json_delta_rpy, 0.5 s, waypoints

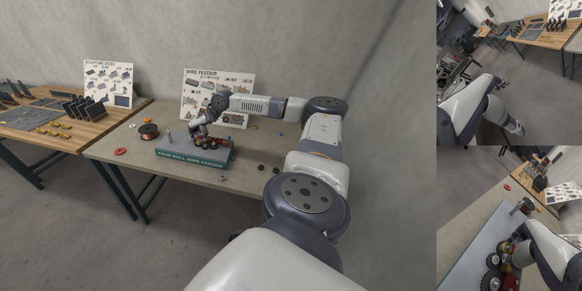R 498 -476 73, 0 1 -100, 94 34 0, 15, tips 15 26 124, 15 66 125, 6 45 62, -10 43 56, -22 42 51. L 515 366 574, 0 0 -100, -100 0 0, 96, tips 15 12 123, 21 -106 124, 4 -106 125, -13 -107 122, -28 -104 102. Base. Head -55 40. Camera 99 -69 508, 45 -63 -64, -81 -58 0

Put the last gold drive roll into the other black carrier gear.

{"right": {"position": {"x": 0.1, "y": 0.0, "z": 0.0}, "grip": 0.23, "thumb": {"thumb_x": -0.1, "thumb_y": -5.1, "thumb_z": 0.0}, "index": {"index_x": 0.0, "index_y": 5.9, "index_z": 0.0}, "middle": {"middle_x": 0.0, "middle_y": -1.4, "middle_z": 8.9}, "ring": {"ring_x": 0.1, "ring_y": -2.7, "ring_z": 7.9}, "little": {"little_x": 1.2, "little_y": -2.5, "little_z": 5.5}}, "left": {"position": {"x": 0.1, "y": 0.0, "z": 0.0}}, "base": {"forward": 0.0, "left": 0.1, "turn_left": 0.0}, "head": {"pan": 0.1, "tilt": -0.1}}
